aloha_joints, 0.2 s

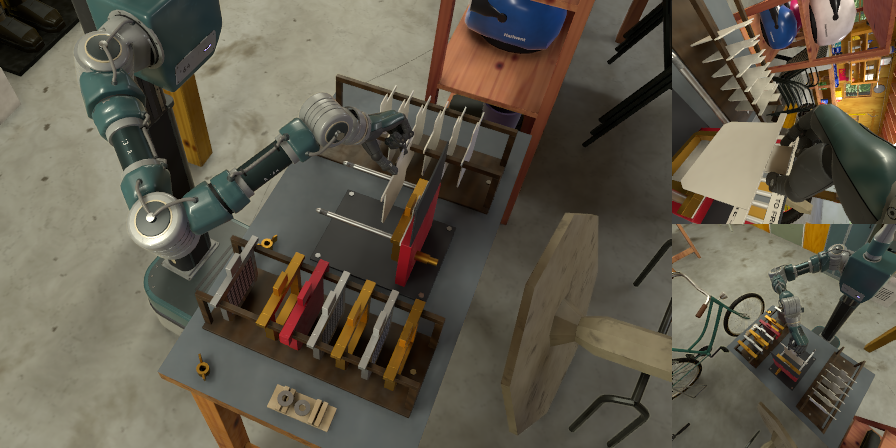R joints 72 37 -64 105 76 -58 -45, 580 24 1109, 58 9 -81, -12 99 2, 23, tips 15 20 124, 15 71 125, 7 44 71, -10 41 63, -21 40 57. Torso joints 753. Base. Camera 878 -735 2048, -28 49 -82, 86 50 0
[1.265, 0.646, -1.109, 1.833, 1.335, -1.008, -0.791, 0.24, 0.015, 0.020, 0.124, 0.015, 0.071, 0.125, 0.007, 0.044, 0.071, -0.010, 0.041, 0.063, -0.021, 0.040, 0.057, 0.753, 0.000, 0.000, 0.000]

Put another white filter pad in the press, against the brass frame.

[1.217, 0.650, -1.130, 1.829, 1.294, -0.964, -0.811, 0.09, 0.015, 0.023, 0.124, 0.015, 0.068, 0.125, 0.006, 0.044, 0.071, -0.010, 0.041, 0.063, -0.021, 0.040, 0.056, 0.753, 0.000, 0.000, 0.000]
